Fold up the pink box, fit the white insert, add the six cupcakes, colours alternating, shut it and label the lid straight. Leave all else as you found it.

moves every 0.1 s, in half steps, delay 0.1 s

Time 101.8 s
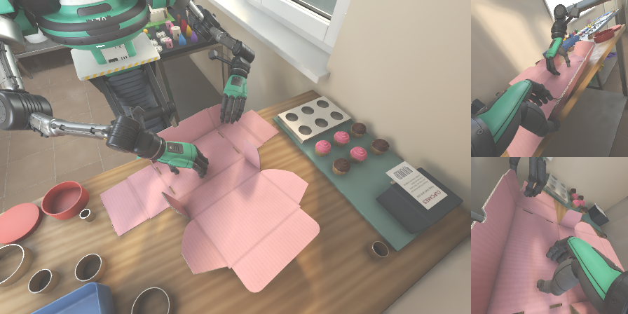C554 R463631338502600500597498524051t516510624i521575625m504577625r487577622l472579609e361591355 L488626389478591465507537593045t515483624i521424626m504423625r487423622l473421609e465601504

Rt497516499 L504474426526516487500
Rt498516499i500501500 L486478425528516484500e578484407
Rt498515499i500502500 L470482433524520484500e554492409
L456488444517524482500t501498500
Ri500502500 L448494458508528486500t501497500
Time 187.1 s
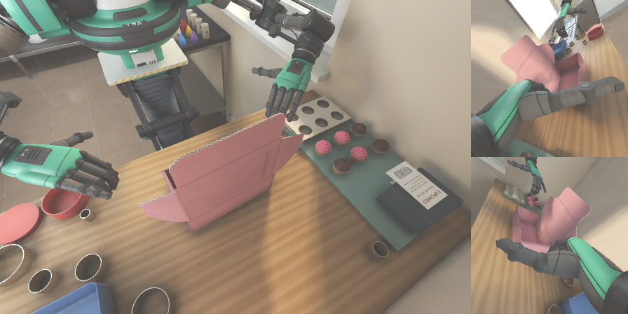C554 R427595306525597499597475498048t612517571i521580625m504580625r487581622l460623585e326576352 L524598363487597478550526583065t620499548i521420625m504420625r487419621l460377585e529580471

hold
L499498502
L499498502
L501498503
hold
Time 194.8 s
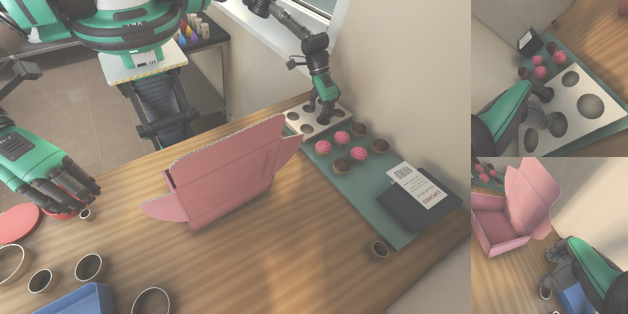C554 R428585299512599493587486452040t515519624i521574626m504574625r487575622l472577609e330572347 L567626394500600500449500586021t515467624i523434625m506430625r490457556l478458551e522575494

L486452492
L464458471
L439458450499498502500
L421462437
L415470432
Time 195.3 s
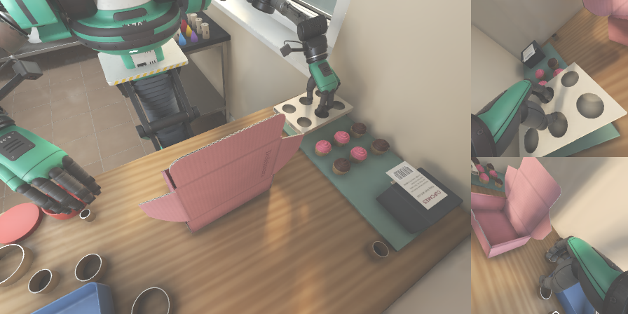C554 R427585299512599493587486452040t515519624i521574626m504574625r487575622l472577609e330571347 L558614387499600499449500586020t515467624i523434625m506430625r490457555l478458551e525571492

L413476431497500501500
L413480431
L411484430
L410484427499500502500
L410486427
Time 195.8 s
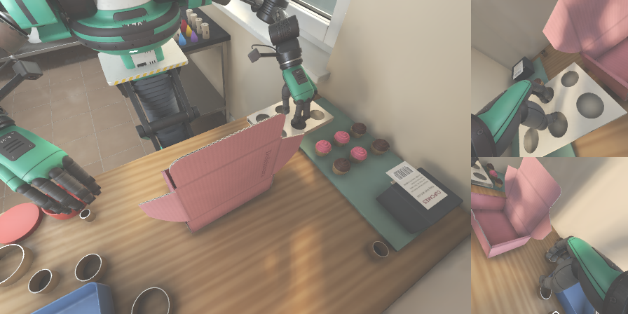C554 R428585299512599493587486452040t515519624i521574626m504574625r487575622l472577609e330571347 L535608369499600499449501586020t515467624i523434625m506430625r490457555l478458551e530575477

L410486427
L410488427
L409490429
L409492429500500500500
L409494429501500498500
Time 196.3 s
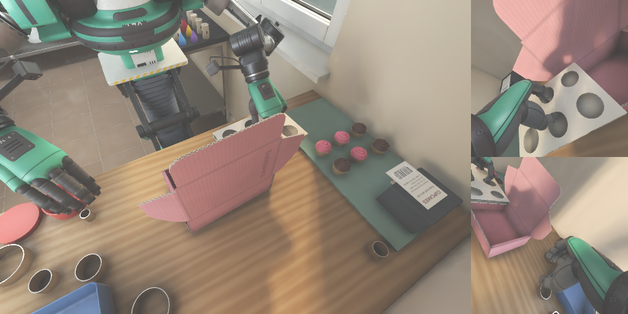C554 R427585299512599493587486452040t515519624i521574626m504574625r487575622l472577609e330571347 L511605350499600499449501586020t515467624i523434625m506430625r490457555l478458551e525589450

L408498428
L409504429501500498500
L417514428
L429520435500498500500
L456516459
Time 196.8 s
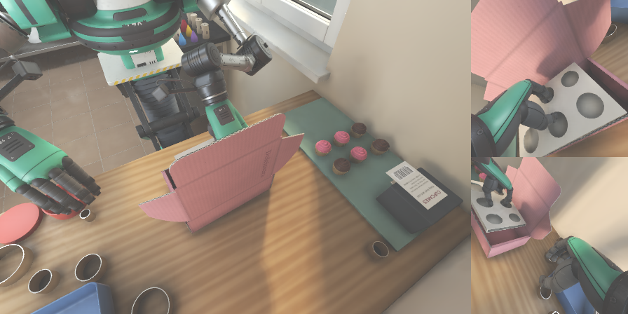C554 R427585298512599493587486452040t515519624i521574626m504574625r487575622l472577609e330571347 L488606331501600500448500586020t515467624i523434625m506430625r490457555l478458551e512592425

L485506485499500502500t500493498i500505499
hold
hold
hold
hold
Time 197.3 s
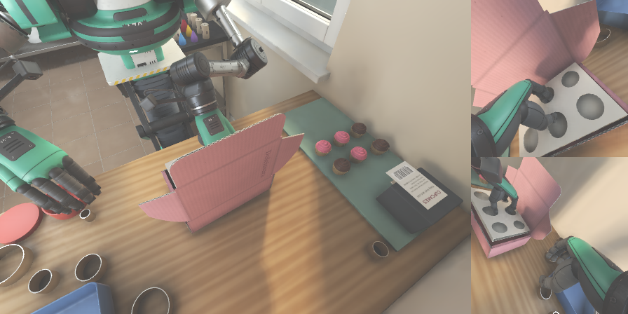C554 R428585299512599493587486452040t515519624i521574626m504574625r487575622l472577609e330571347 L484608327500600500448500586020t515468624i524434625m506430625r490457555l478458551e508592420

L505516496499502502500
L508532493
L509544496
L505544498497500501500
L503548499
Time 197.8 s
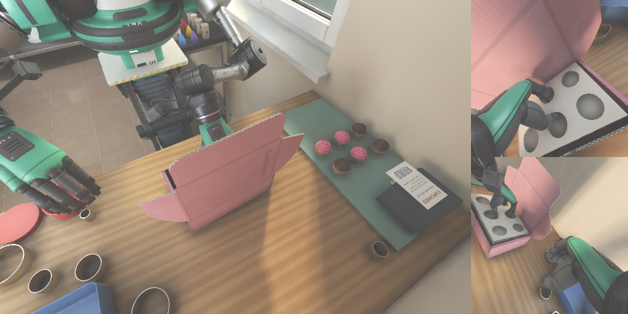C554 R427585299512599493587486452040t515519624i521574626m504574625r487575622l472577609e330571347 L486615326499600500449500586020t515468624i524434625m506430625r490457555l478458551e508594421

L501550498e498508515
L501552498
L501550498
L500544500
L500532500
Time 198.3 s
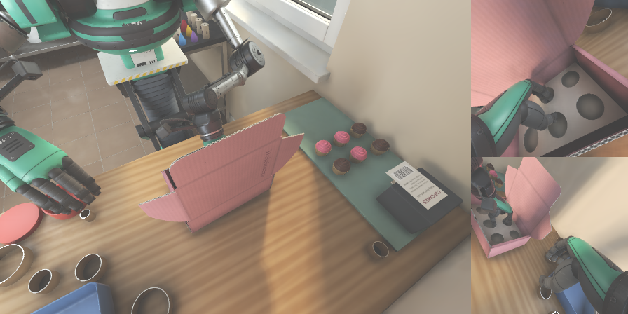C554 R427585299512599493587486452040t515519624i521574626m504574625r487575622l472577609e330571347 L486628326499600499449500586020t515468624i524434625m506430625r490457555l478458551e507597425

L500516500
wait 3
L500500500t500495499i500504499
L500498500t500498500i500501500m500501500
Lt500501500i500499500m500499500
Lt500501500i500498500m500498500
L499498502t500502500i500498500m500498500
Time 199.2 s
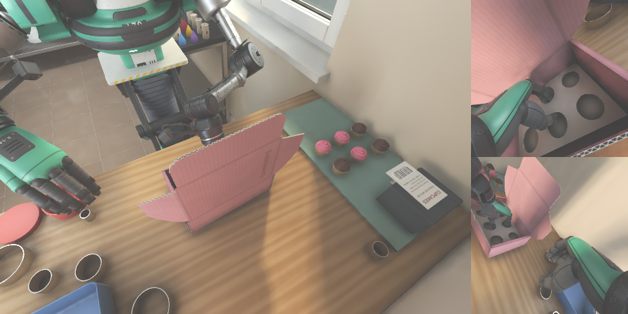C554 R427585299512599493587486452040t515519624i521574626m504574625r487575622l472577609e330571347 L486631326499600499449500586023t514469625i524433626m506430625r490457555l478458551e506598426

Lt500502500i500498500m500497500
Lt500508500i500495500m500494500r500501501l500501501
Lt500511500i500493500m500490500r500501502
Li500495500m500494500r500501505l501502505
Lm500499500r500501504l501501504
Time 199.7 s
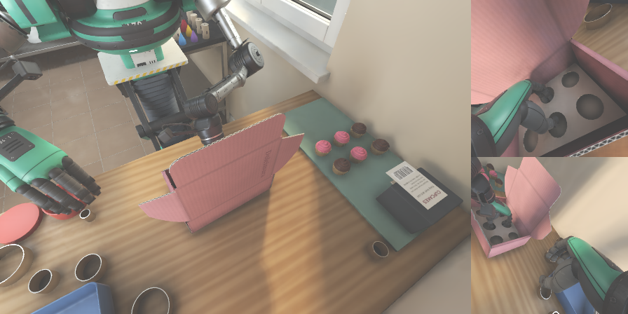C554 R427585299512599493587486452040t515519624i521574626m504574625r487575622l472577609e330571347 L486630326499600499449501586040t514478625i524426626m506421626r490458557l478459552e506598426

L500496500t501503500i500499500m500502500r500502506l501501506
L500476500t501505500i500496500m500499500r500501505
L501450503m500499500r500501504l500501503
L500428509
L500414516m500501500r500500501l500500501
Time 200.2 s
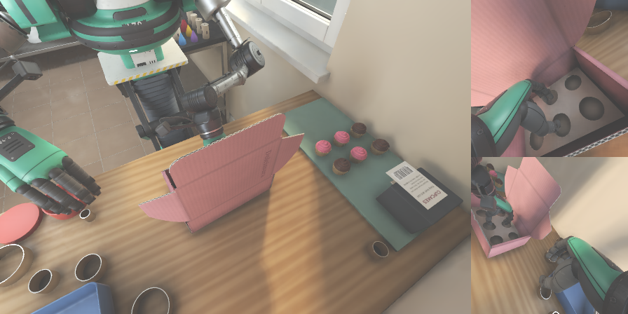C554 R427585298512599493587486452040t515519624i521574626m504574625r487575622l472577609e330571347 L486624326499600498449501586049t515485625i524421626m506420626r490460565l479461559e507597426

L501408519r500500501e518474485
L502414517e519472483
L500446512e510482487
hold
hold
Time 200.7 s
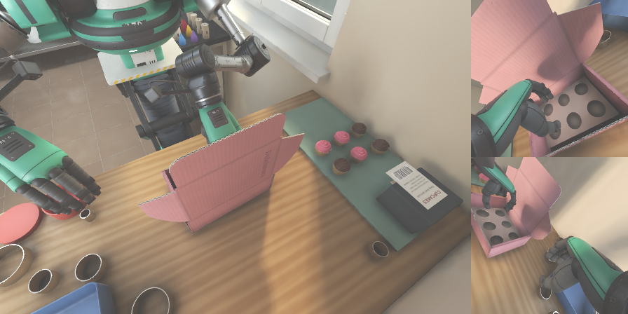C554 R427585299512599493587486452040t515519624i521574626m504574625r487575622l472577609e330571347 L486605330499600498449501586049t515485625i524421626m506421626r490460566l478461560e510591422

L500500500
hold
Lt500503501i499496501m500504498
Lt500511501i497487501m499521487
Lt500520500i495480500m499533468
Lt500522498i494480497m500527459
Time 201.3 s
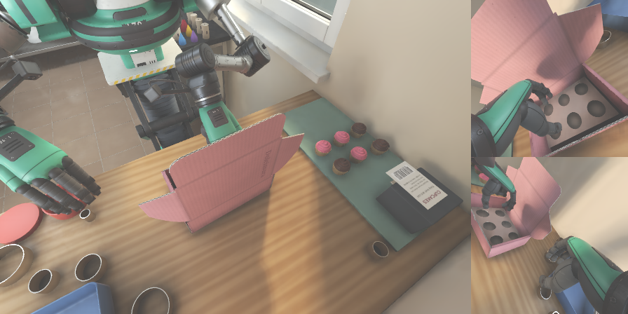C554 R427585299512599493587486452040t515519624i521574626m504574625r487575622l472577609e330571347 L486605330499600499449501586054t515493626i522411627m505436617r490460566l478461560e510591422

Lt500515497i494488497m501513469
Lt500507498m501503482
Lm501500492
Lm500500496
hold
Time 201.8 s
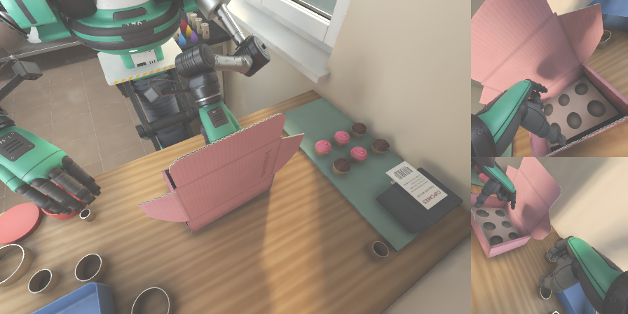C554 R427585299512599493587486452040t515519624i521574626m504574625r487575622l472577609e330571347 L486605330499600499449501586071t515512623i515395624m506456575r490460566l478461560e510591422

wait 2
L509500505501502498500t500498501i500501500
L548502520501512494500t500489501i500506501
L591504535502520488500t500484501i500511501
L614504546502526485500t500488501i500514501
L618504548502526485500t500493500i500514500
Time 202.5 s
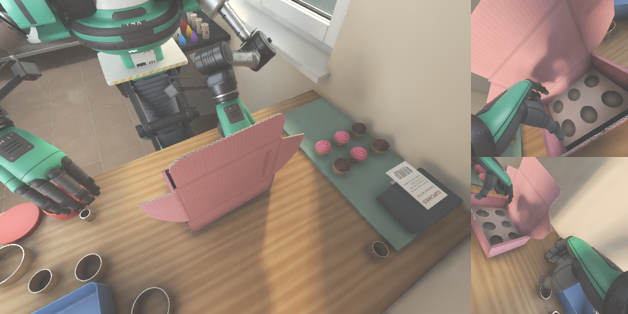C554 R427585298512599493587486452040t515519624i521574626m504574625r487575622l472577609e330571347 L499606335505600500458502591055t515501624i515404625m506457575r490460566l478461560e516590429

L618504548502526485500i500506500
L616506547504526484500t500498498i500505500
L614508546503528483500i500503500
L614508546503528483500t500495500e534456579
L615508548503526483500t500495500
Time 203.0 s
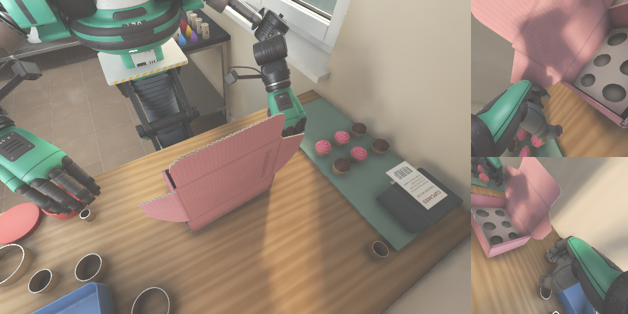C554 R427585298512599493587486452040t515519624i521574626m504574625r487575622l472577609e330571347 L530608347519598499482505598043t515494624i515416625m506457575r490460566l478461560e528583451

L616506547502526485500t500498500i500503500
L616506547503526486500t500490500i500512500m500500498r500500498l501500498
L616504547504526484500t500498500i500502500m500500499r500499500l501500500
L614504546503526483500i500496500m500500501r500500501
L612508546502526485500t500503500m500500501r500500501l500500501
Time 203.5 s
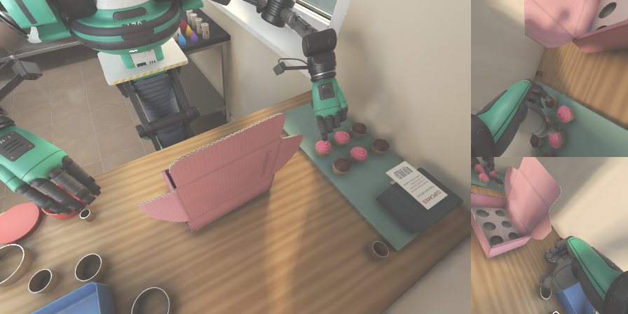C554 R427585299512599493587486452040t515519624i521574626m504574625r487575622l472577609e330571347 L561610359532595495506503600032t515487624i515422625m506457573r490460565l479461559e533572466

L597518540502526485500t500502500
L575524533502524485500
L542516519501516489500
hold
hold
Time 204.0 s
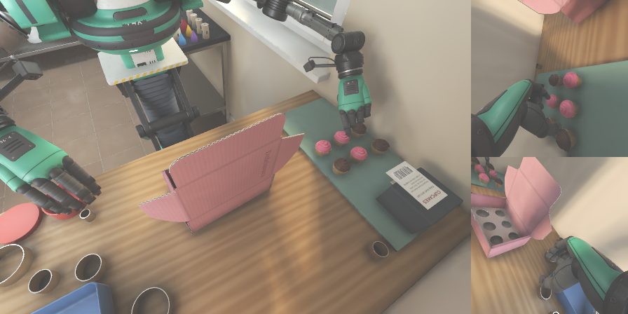C554 R428585299512599493587486452040t515519624i521574626m504574625r487575622l472577609e330571347 L581613366541591489524501597037t515489624i515417625m506457574r490460566l479461560e534569470

L498500499
L500504500
L507522499502500501500
L512540500
L510546499
